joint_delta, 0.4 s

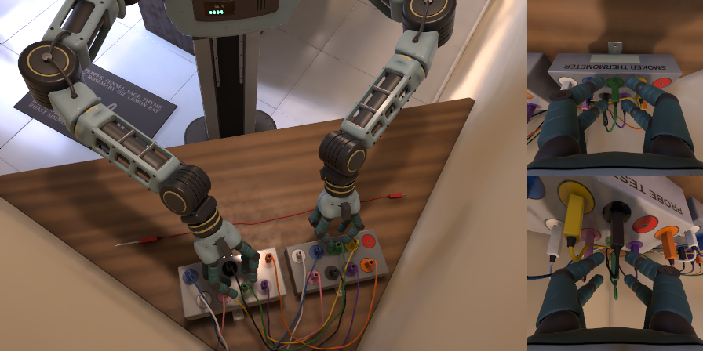R joints 93 33 -104 79 -108 38 123, 689 -107 134, 63 29 -72, -42 91 0, 26, tips 19 -22 131, 19 21 131, -19 21 131, -19 -26 132. L joints 101 25 -118 82 -103 54 155, 632 120 88, 47 0 -88, 0 100 0, 27, tips 19 22 131, 19 -21 131, -19 -18 130, -19 18 130. Torso joints 741. Base. Camera 819 -126 906, -40 13 -91, 22 98 5

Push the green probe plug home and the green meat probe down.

R505501506498514506489499t500501499i500500500m500501499r500503499 L503500503500504504496499t500499500i500500500m500498501r500502501 B500500500
